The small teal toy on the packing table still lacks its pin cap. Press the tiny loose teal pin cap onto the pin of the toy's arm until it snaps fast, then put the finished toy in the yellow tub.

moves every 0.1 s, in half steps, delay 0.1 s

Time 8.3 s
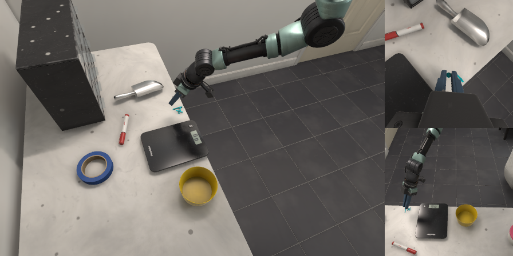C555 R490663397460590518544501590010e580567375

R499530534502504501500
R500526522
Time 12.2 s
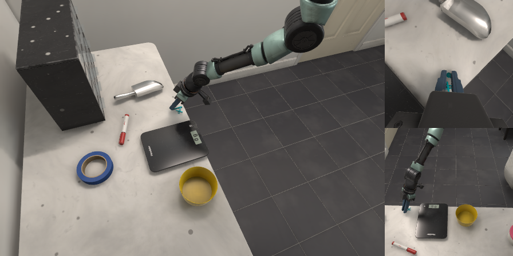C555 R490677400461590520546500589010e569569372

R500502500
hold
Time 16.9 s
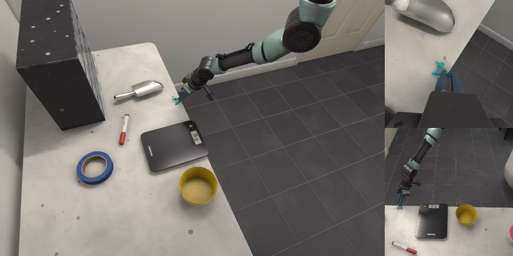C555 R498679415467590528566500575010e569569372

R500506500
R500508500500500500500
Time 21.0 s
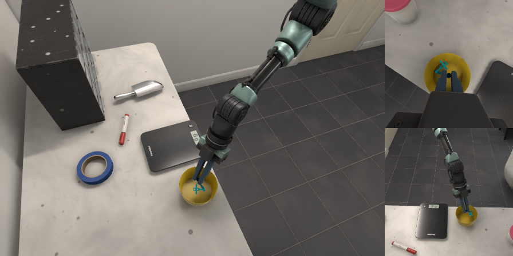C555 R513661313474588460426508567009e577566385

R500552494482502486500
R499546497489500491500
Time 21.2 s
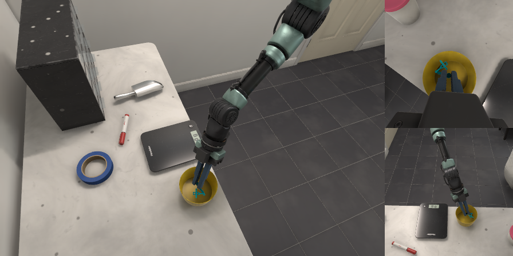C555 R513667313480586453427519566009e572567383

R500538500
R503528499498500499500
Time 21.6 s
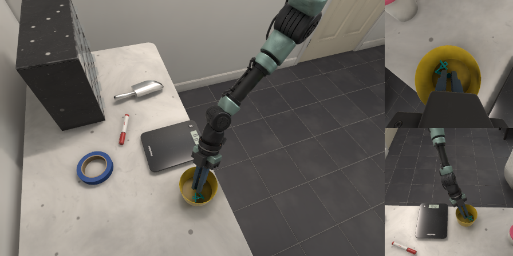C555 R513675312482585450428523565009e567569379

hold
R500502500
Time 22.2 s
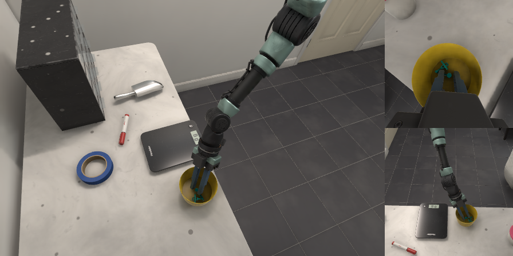C555 R513676312482585450428523565020e566569378

R503456503
R504436506
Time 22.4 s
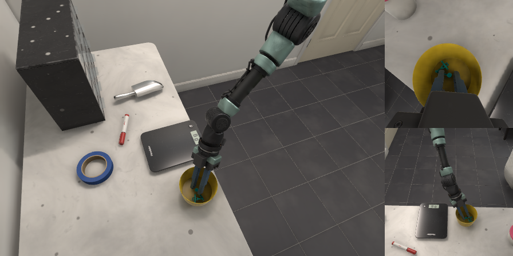C555 R513675312482585450428523565020e566569380

R508424507
R513422512
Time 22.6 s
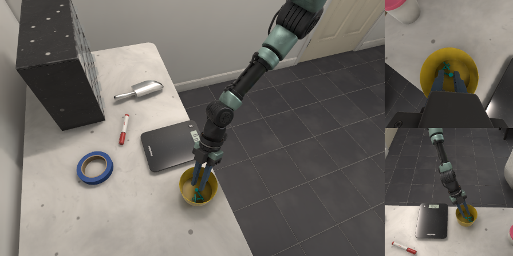C555 R514668313482585450428523565020e570567384

R514426514
R514438512
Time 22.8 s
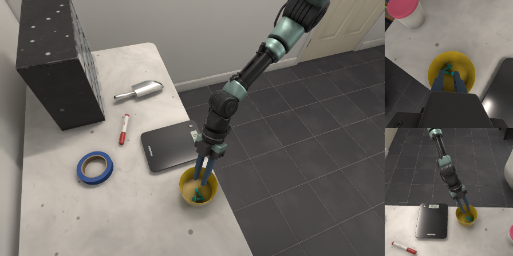C555 R515659314482585450428523565020e574565389

R513454512
R508476507
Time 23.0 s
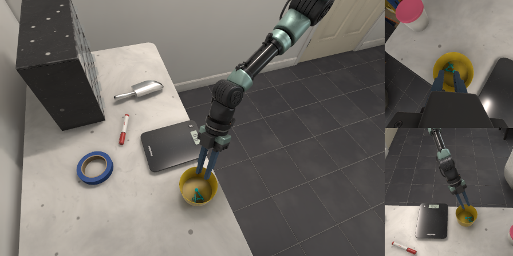C555 R517652316482585450428523565020e578563393

hold
hold
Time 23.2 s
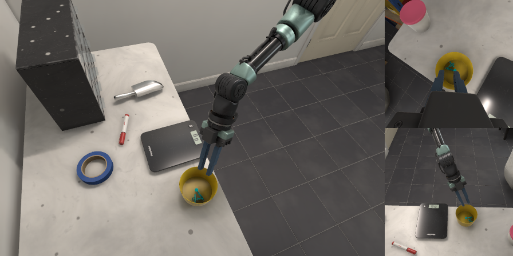C555 R518649317482585450428523565020e580562394

hold
hold
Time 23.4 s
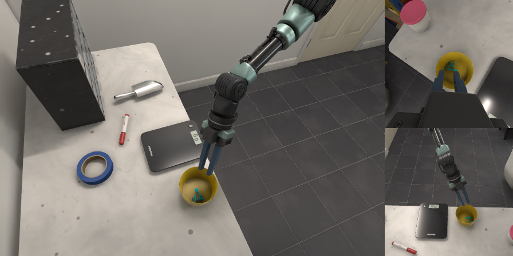C555 R518649317482585450428523565020e580562394

hold
hold
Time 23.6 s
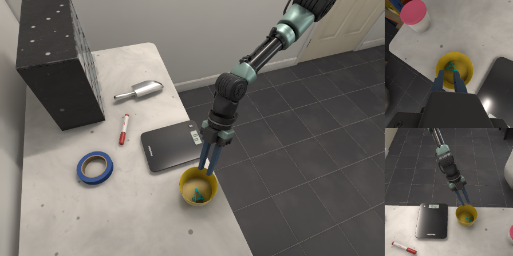C555 R518649317482585450428523565020e580562394

hold
hold
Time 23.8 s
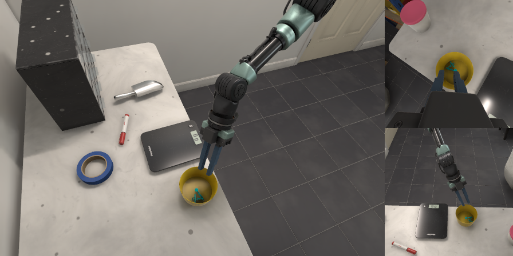C555 R518649317482585450428523565020e580562394

hold
hold
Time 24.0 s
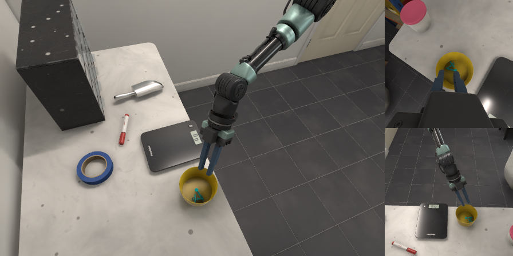C555 R518649317482585450428523565020e580562394

done
